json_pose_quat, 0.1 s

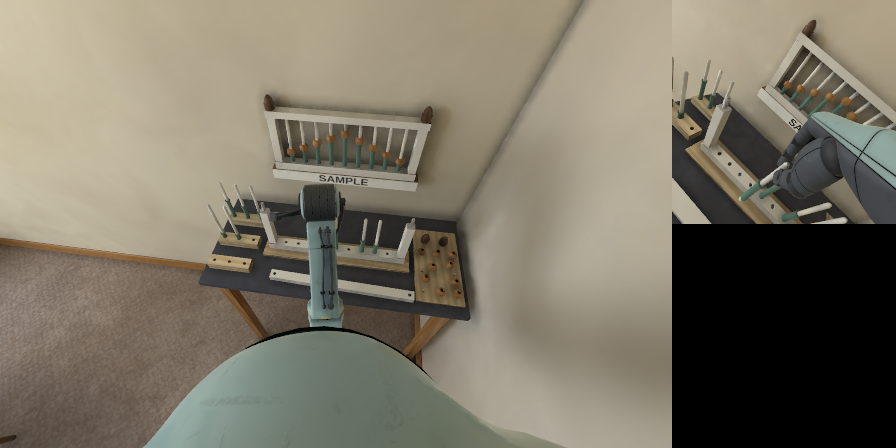R 598 -34 1068, 6 0 -100, 99 -12 6, 0, tips 19 46 148, 21 70 150, 8 54 76, -13 52 67. Base. Head -9 53. Camera 103 -12 1687, 60 -10 -79, -16 -99 0
{"arm": {"position": [0.598, -0.034, 1.068], "rotation": [0.022, 0.747, 0.664, 0.024], "gripper": 0.000, "thumb": [0.019, 0.046, 0.148], "index": [0.021, 0.070, 0.150], "middle": [0.008, 0.054, 0.076], "ring": [-0.013, 0.052, 0.067]}, "base": [0.000, 0.000, 0.000], "head": [-0.160, 0.918]}

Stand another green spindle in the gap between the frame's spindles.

{"arm": {"position": [0.597, -0.080, 1.067], "rotation": [0.022, 0.748, 0.663, 0.020], "thumb": [0.021, 0.055, 0.145], "index": [0.022, 0.063, 0.147]}, "head": [-0.159, 0.918]}
